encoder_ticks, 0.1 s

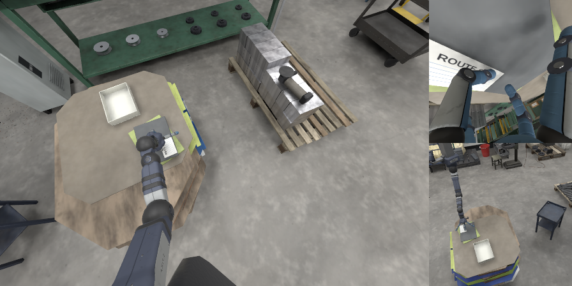R joints -55 26 65 -4 -63 0, 319 472 533, 25 41 -88, 46 75 48, 30, tips 0 -23 146, 112 0 131, 0 23 147, -112 0 131. Torso joints 142. Base. Camera 246 32 1285, 30 21 -93, 57 -82 0
1425,2347,2790,2006,1336,2048,30,0,-23,146,112,0,131,0,23,147,-112,0,131,142,0,0,2048

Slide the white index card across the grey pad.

1425,2348,2778,2008,1347,2046,30,0,-23,146,115,0,128,0,23,146,-115,0,128,142,0,0,2048
